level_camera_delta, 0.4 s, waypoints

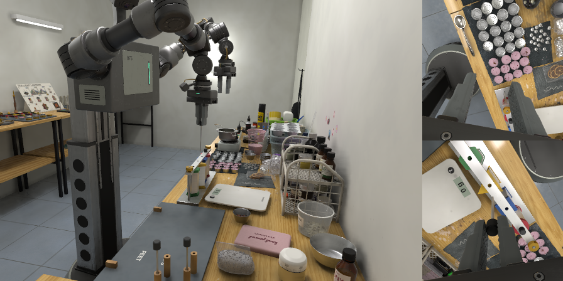R -30 185 1055, 0 100 1, -82 0 57, 14. L 67 91 1442, 0 100 0, 74 0 -67, 40. Base. Camera 461, 1 24 97, 100 -4 0

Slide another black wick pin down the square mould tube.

R505523549500500500486 L499500500 B500500500
